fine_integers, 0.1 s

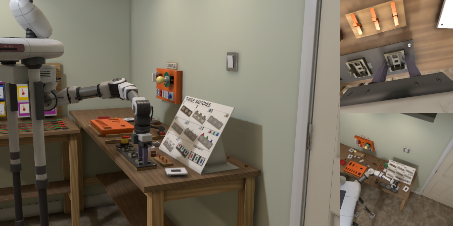R 382 -582 881, 1 0 -100, -33 -94 0, 47. Base. Camera -575 -1770 1348, 67 72 -17, 73 -68 1
38182,-58155,88057,30962,-5232,164,4671,0,0,0

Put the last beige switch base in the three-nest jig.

38191,-58171,88057,30984,-5380,38,6171,0,8,2
